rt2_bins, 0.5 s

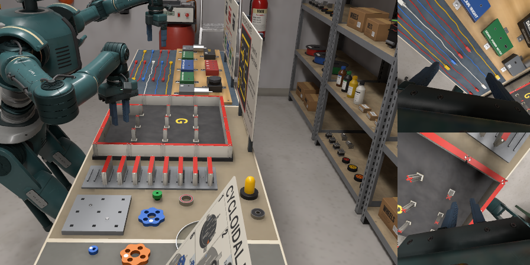R 322 -189 940, 0 0 -100, -75 -66 0, 29. L 386 438 1037, 0 0 -100, 57 -82 0, 110. Base. Camera 532 -1289 1448, 3 89 -45, 100 -2 3

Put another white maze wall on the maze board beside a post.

0 126 57 128 130 128 56 188 128 128 128 128 128 128 0 128 128 128
